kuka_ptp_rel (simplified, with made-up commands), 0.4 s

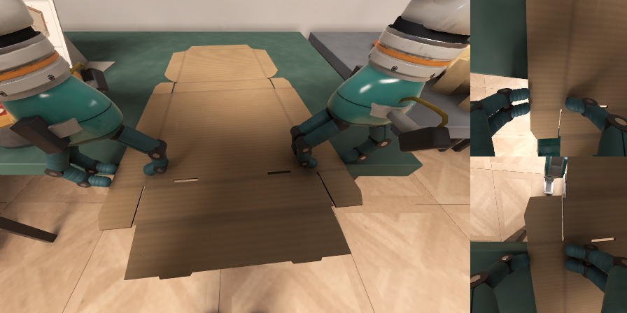R joints 67 58 -72 122 70 -77 -17, 356 -150 3, 0 8 -100, -9 99 8, 48, tips 0 -34 130, 12 31 131, -12 31 131. L joints 66 62 -75 129 -113 75 -2, 325 159 4, 1 -9 -100, 9 -99 9, 48, tips 0 32 130, 12 -33 131, -12 -33 131. Torso joints 471. Base. Head 0 50. Camera 185 0 217, 64 0 -77, 0 -100 0

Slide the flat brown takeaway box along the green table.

R: PTP_REL {A1 -2.36, A2 1.73, A3 0.11, A4 5.78, A5 -2.84, A6 -0.71, A7 8.37}
R: GRIP(32.3)
R: SET_thumb({thumb_x 0.0, thumb_y 2.1, thumb_z -0.7})
L: PTP_REL {A1 0.65, A2 -0.59, A3 -0.52, A4 -0.38, A5 0.85, A6 -0.07, A7 -4.54}
L: GRIP(32.5)
L: SET_index({index_x 0.0, index_y 2.3, index_z -0.1})
L: SET_middle({middle_x 0.0, middle_y 0.9, middle_z -0.1})
